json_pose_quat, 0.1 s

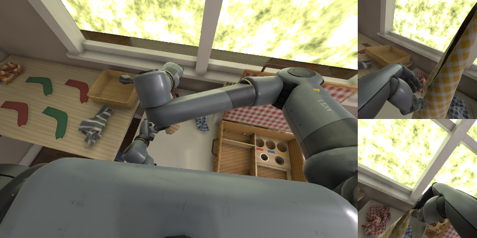R 457 78 1213, 28 6 -96, 92 -31 25, 0, tips 16 46 122, 24 53 126, 6 47 123, -14 43 56. L 391 133 980, 52 -59 -62, -75 -66 0, 23, tips 17 -27 124, 25 -67 125, 6 -67 125, -13 -40 66. Base. Head 6 63. Camera 113 6 1601, 45 5 -89, 10 -99 0
{"right": {"position": [0.457, 0.078, 1.213], "rotation": [0.060, 0.800, 0.582, 0.131], "gripper": 0.000, "thumb": [0.016, 0.046, 0.122], "index": [0.024, 0.053, 0.126], "middle": [0.006, 0.047, 0.123], "ring": [-0.014, 0.043, 0.056]}, "left": {"position": [0.391, 0.133, 0.980], "rotation": [0.179, 0.821, -0.370, 0.396], "gripper": 0.023, "thumb": [0.017, -0.027, 0.124], "index": [0.025, -0.067, 0.125], "middle": [0.006, -0.067, 0.125], "ring": [-0.013, -0.040, 0.066]}, "base": [0.000, 0.000, 0.000], "head": [0.101, 1.098]}

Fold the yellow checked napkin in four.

{"right": {"thumb": [0.022, 0.076, 0.106], "index": [0.022, 0.031, 0.116], "middle": [0.006, 0.033, 0.115], "ring": [-0.013, 0.042, 0.057]}, "left": {"position": [0.394, 0.132, 0.976], "gripper": 0.025, "thumb": [0.017, -0.026, 0.124], "index": [0.025, -0.068, 0.125], "middle": [0.006, -0.068, 0.125], "ring": [-0.013, -0.040, 0.067]}}
